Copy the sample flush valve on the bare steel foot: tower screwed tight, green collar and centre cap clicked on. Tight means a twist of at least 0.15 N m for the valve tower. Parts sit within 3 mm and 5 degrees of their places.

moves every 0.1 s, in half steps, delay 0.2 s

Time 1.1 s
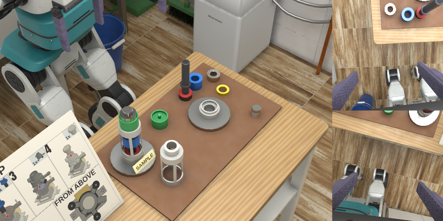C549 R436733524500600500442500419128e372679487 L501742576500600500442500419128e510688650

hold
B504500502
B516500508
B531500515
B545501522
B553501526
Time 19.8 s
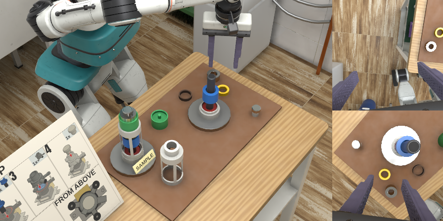C549 R535765524500600500400500510060e470684491 L551741585500600500454500411128e537693657

R504588509e521540502
R501570502e514530500
R500544500
R500518500
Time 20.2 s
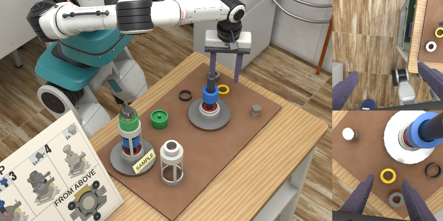C549 R537785529500600500400500510060e476693493 L551741585500600500454500411128e537693657

hold
hold
hold
R499518498
R497532499
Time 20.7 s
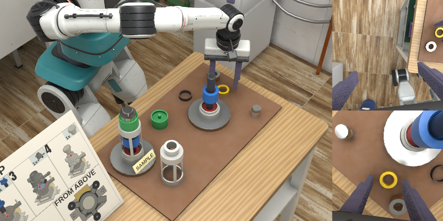C549 R537791529500600500400500510060e478695493 L551741585500600500454500411128e537693657

R497524499
hold
hold
R500500500
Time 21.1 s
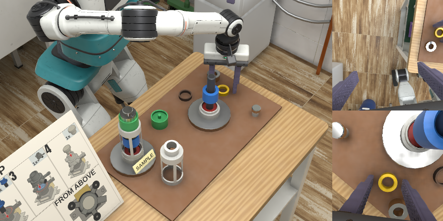C549 R537796529500600500400500510060e478698493 L551741585500600500454500411128e537693657

R500500500500500500460
R500500500500500500460
R500500500500500500460
hold
R500500500500500500460
R500500500500500500461
R500496500
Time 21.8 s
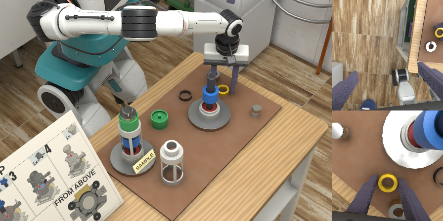C549 R537796529500600500400500510039e478698493 L551741585500600500454500411128e537693657

R500476500500492500500
R500450500500482500500
R500426500500474500500
R499412498500470500500
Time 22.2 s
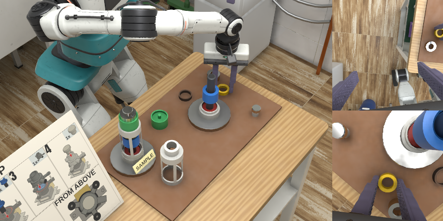C549 R537794529500600500400500508039e478697493 L551741585500600500454500411128e537693657

R497404495501466502500
R495406489501466502500e478464496
R490410478498468501500
R483412468498468501500
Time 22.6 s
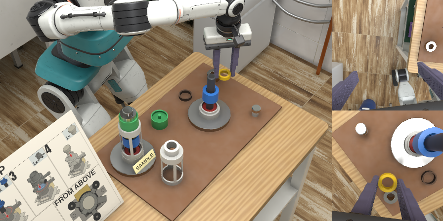C549 R537775528500600500401501485039e474690491 L551741585500600500454500411128e537693657

R477418455500466500500
R474428445501466502500
R468448432501468502500
R464472427498468501500e453494457
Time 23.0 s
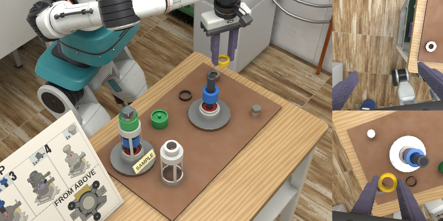C549 R533756521501600500408501461039e466683487 L551741585500600500454500411128e537693657

R469500437498472501500e461502461
R477518455498480501500
R488518479
hold
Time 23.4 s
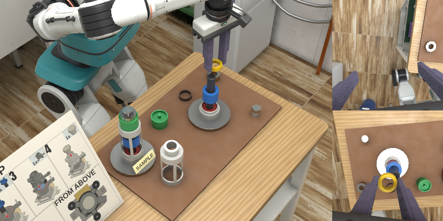C549 R526749507501600500420501440039e457682477 L551741585500600500454500411128e537693657

R500500500500500500500
hold
hold
R500506500
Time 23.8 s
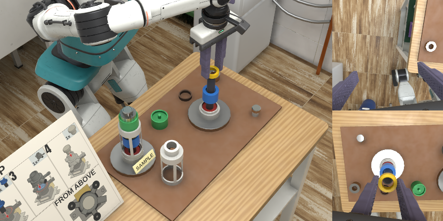C549 R525751504500600500422500437039e455683475 L551741585500600500454500411128e537693657

R500512500
R500518500
R500526500
R500542500
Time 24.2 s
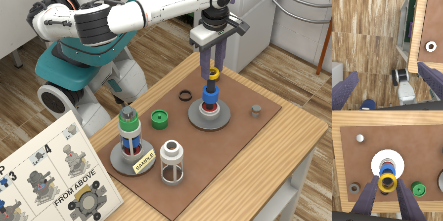C549 R525752504500600500422500437039e455684475 L551741585500600500454500411128e537693657

R500552500
R502548499
R500540500
R500526500
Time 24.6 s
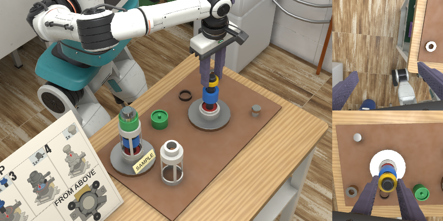C549 R525761504500600500422500437039e457687473 L551741585500600500454500411128e537693657

R500516500
R500508500e499496503
hold
hold
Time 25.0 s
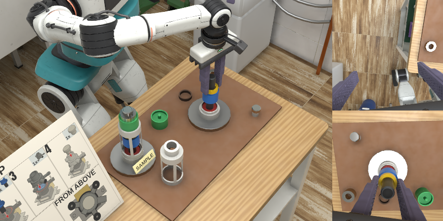C549 R525767504500600500422500437039e457690472 L551741585500600500454500411128e537693657

hold
R500500500500500500540
R500500500500500500540
R500500500500500500540
R500500500500500500540
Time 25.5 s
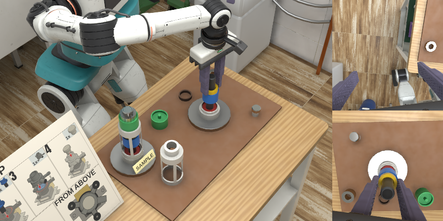C549 R525767504500600500422500437039e457689473 L551741585500600500454500411128e537693657

hold
hold
R502488496
R502468489
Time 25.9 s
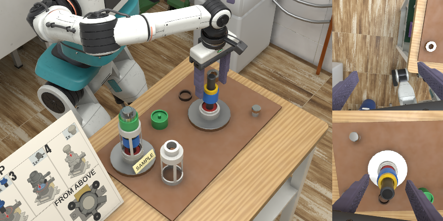C549 R525767504500600500422500437079e457689473 L551741585500600500454500411128e537693657

R506450469
R508444441
R505450419
R499458411
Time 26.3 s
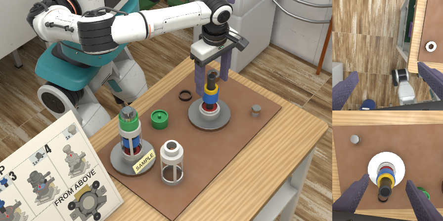C549 R525761501500600500422500437080e456688473 L551741585500600500454500411128e537693657

R488466409
R478474408e468498481
R468486408e462500477
R457496413e456506472
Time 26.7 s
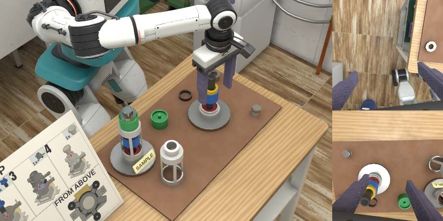C549 R525752482500600501422500437080e451688469 L551741585500600500454500411128e537693657

R446506418
R439516425
R432526433
R427532443
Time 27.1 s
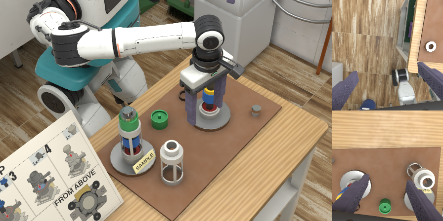C549 R516750463500600500422501437080e441689463 L551741585500600500454500411128e537693657

R432532457
R444530471
R463522484e465508492
R484510494
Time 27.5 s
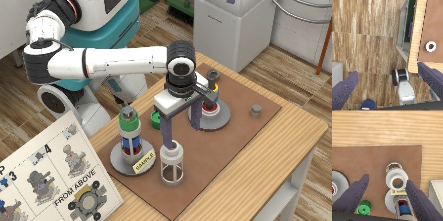C549 R501757451501600500422501437080e426695456 L551741585500600500454500411128e537693657

hold
hold
hold
R501534502
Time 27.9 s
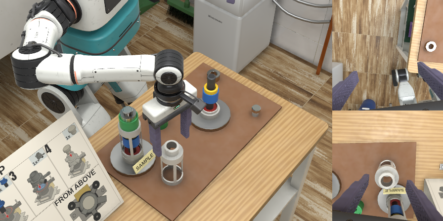C549 R496759448500600500422500437080e421696455 L551741585500600500454500411128e537693657

R501566504
R499564503
R501542502
R501522502
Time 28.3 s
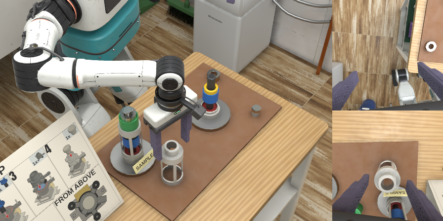C549 R496767449500600500422500437080e421698454 L551741585500600500454500411128e537693657

hold
hold
hold
R500500500500500500460
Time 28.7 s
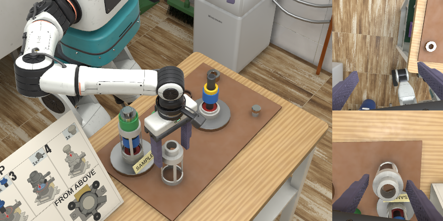C549 R496772449500600500422500437080e421701453 L551741585500600500454500411128e537693657

R500500500500500500460
R500500500500500500460
hold
R500500500500500500460
R500500500500500500460
R500500500500500500490
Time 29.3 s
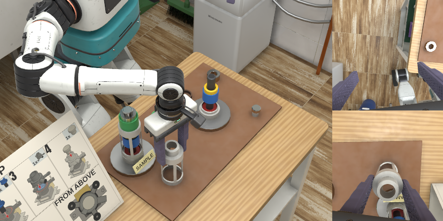C549 R496772449500600500422500437059e421701453 L551741585500600500454500411128e537693657

R500500500500500500490
R501486502500496500490
R503460505500488500500
R509432516500480500500e510470510
R517414532500472500500
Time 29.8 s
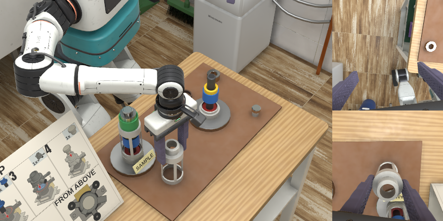C549 R496770449500600500424500435059e421700453 L551741585500600500454500411128e537693657

R523408545500470500500
R529412556500470500500
R531420563501468502500
R535426568501468502500
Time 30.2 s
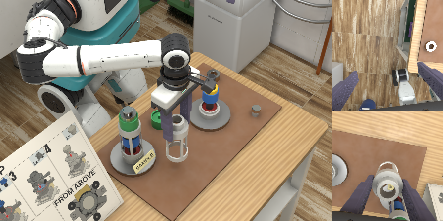C549 R500752457501600500439500421059e424693456 L551741585500600500454500411128e537693657

R538432573500470500500e545458534
R541438576500470500500e549460539
R544446581500468500500e553468541
R545458586500468500500e554474543
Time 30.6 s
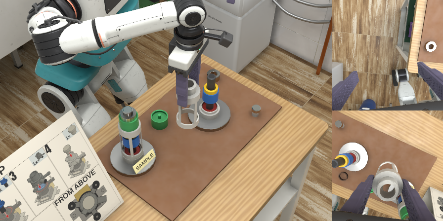C549 R508736472500600500459500409059e434685462 L551741585500600500454500411128e537693657

R547470589500470500500e555478545
R549480592502470499500e557484548
R545492586502472499500
R535504568500478500500
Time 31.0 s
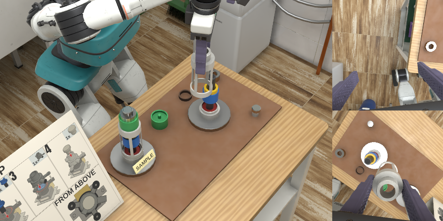C549 R518727491499600500482500402059e446679472 L551741585500600500454500411128e537693657

R521508541499486498500
R509504516501494497500
R502500503
hold
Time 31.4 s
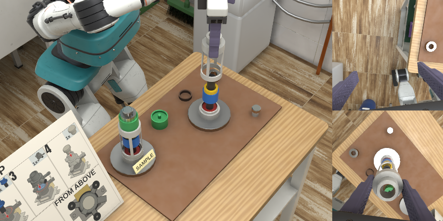C549 R524728504499600499496499400059e456678480 L551741585500600500454500411128e537693657

hold
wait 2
R501500497
hold
hold
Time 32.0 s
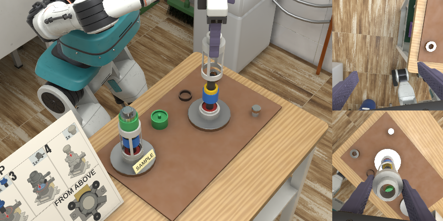C549 R525728504500600500497500400059e456678480 L551741585500600500454500411128e537693657

hold
R498514501
R499532503
R501552502
R501566502
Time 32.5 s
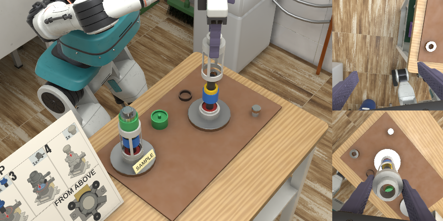C549 R525729504500600500496500400059e456678479 L551741585500600500454500411128e537693657

R500566500e499518484
R499560498
R500560500
R500564500
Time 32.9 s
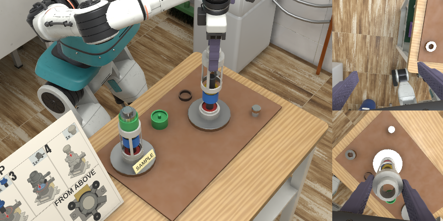C549 R525742504500600500496500400059e456683476 L551741585500600500454500411128e537693657

R500558500
R500546500
R498534501
R500526500
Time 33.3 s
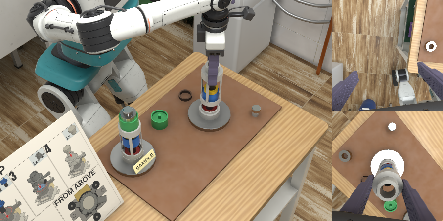C549 R525755504500600500496500400059e456688473 L551741585500600500454500411128e537693657

R500518500
R500512500500506500500
R500506500500542500500e499488506
R500504500500582500500
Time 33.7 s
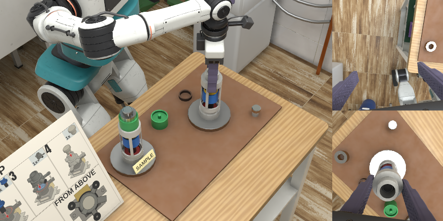C549 R525761504500600500497500400059e457690472 L551741585500600500454500411128e537693657

R500504500500600500500
R500504500501602502500e499480513
R500504500501602502500
R500504500500602500500
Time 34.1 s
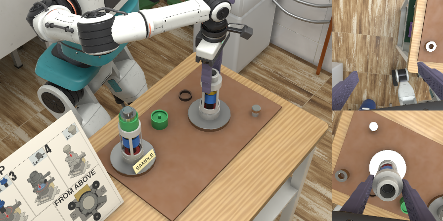C549 R525762504500600500448500414059e456688473 L551741585500600500454500411128e537693657

R500504500500604500500
R500504500500604500500e499478516
R500504500500602500500
R500504500500602500500e498476518
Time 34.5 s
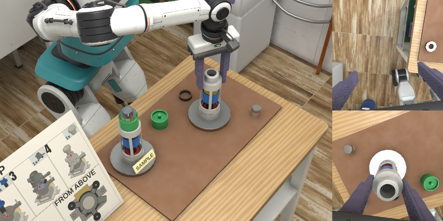C549 R525762504500600500406500465059e456683475 L551741585500600500454500411128e537693657

R500504500500602500500
R500504500500604500500e500492507
R500504500500604500500
R498504501502602499500e500500500
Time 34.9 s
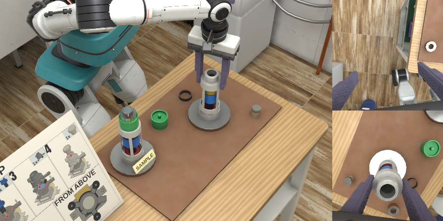C549 R525762504500600500413500550059e456678479 L551741585500600500454500411128e537693657

R498504501500602500500e499502498
R498504501500602500500e501504497
R498504501500602500500
R498504501500602500500e500500500
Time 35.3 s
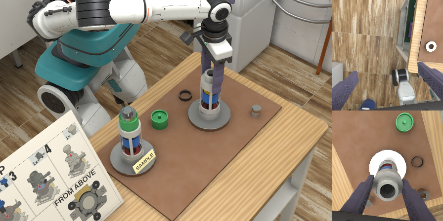C549 R525762504500600500473500596059e456678480 L551741585500600500454500411128e537693657

R498504501500604500500e500506493
R499504503500604500500
R499504503500602500500e500500500
R499504503500602500500
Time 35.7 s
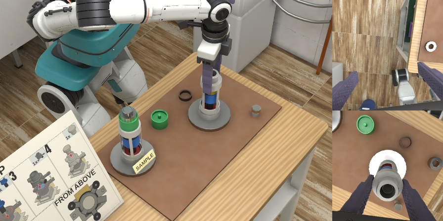C549 R525762504500600500548500588059e456678480 L551741585500600500454500411128e537693657

R499504503500602500500e499502498
R499504503500602500500e501504497
R501504502500602500500e499506496
R501504502500602500500
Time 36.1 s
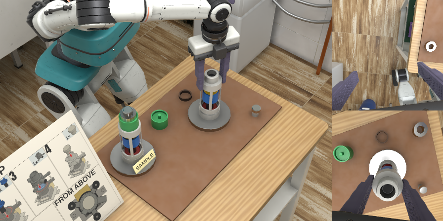C549 R525763504500600500596500529059e456678480 L551741585500600500454500411128e537693657

R501504502500602500500
R501504502500596500500
R501504502500560500500
R501504502500522500500
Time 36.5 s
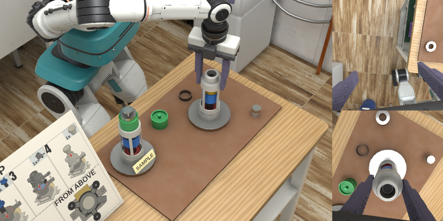C549 R525763504500600500589500454059e456676481 L551741585500600500454500411128e537693657

hold
hold
R501504502500498500511
hold
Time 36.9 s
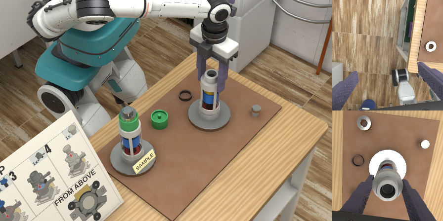C549 R525763504500600500573500431059e456675483 L551741585500600500454500411128e537693657

hold
hold
R500498500500492500500
R500498500500454500500
R500498500500412500500
